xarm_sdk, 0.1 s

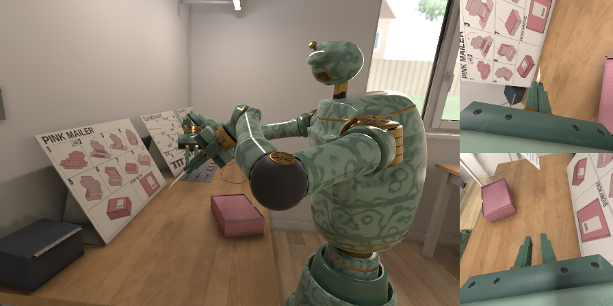R 621 -51 113, -15 70 -70, 98 22 0, 18. L 565 184 167, 73 5 -68, -68 -4 -73, 0. Base. Camera 390 821 377, 9 -97 -24, -99 -11 5
right.set_servo_cartesian([621.0, -50.8, 113.2, -179.9, -45.6, 102.4])
right.set_gripper_position(140)
left.set_servo_cartesian([565.3, 183.9, 166.9, -133.1, 0.3, -86.0])
left.set_gripper_position(2)
base.move(0.0, 0.0, 0.0)

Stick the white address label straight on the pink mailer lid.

right.set_servo_cartesian([621.0, -50.9, 113.2, -179.9, -45.6, 102.4])
left.set_servo_cartesian([548.9, 129.7, 160.6, -129.2, -0.4, -83.0])
left.set_gripper_position(1)
